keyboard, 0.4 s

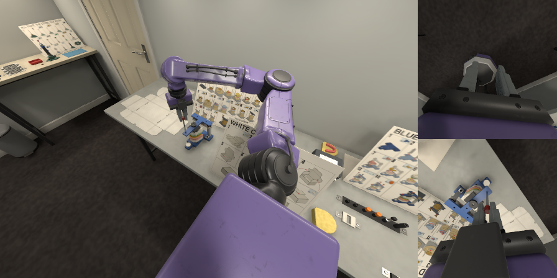R -117 432 465, -1 100 0, -92 -1 -40, 12. L -519 490 -191, 0 100 0, -18 0 98, 39. Base. Head -54 52. Camera 672, 0 79 62, 100 0 0

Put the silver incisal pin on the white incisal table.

R> f6 s1 x12
